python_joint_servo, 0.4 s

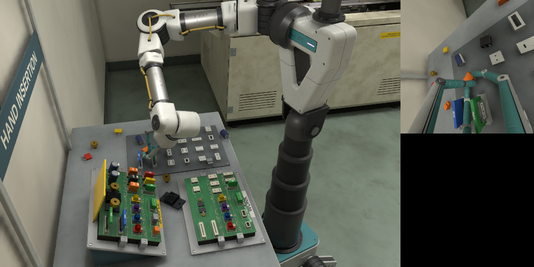R joints 85 32 -116 106 -127 103 149, 473 -269 22, 26 -65 -71, -26 66 -70, 26, tips 0 19 187, 16 9 200, -18 9 201. Torso joints 428. Base. Camera 758 748 892, -35 -71 -61, -89 45 -1
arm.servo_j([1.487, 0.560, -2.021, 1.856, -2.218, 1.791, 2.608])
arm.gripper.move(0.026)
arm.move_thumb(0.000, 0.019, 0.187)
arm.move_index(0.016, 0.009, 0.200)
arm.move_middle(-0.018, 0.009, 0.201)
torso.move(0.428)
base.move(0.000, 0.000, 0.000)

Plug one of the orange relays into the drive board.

arm.servo_j([1.499, 0.567, -2.015, 1.871, -2.210, 1.801, 2.607])
arm.gripper.move(0.011)
arm.move_index(0.006, 0.008, 0.197)
arm.move_middle(-0.005, 0.009, 0.198)
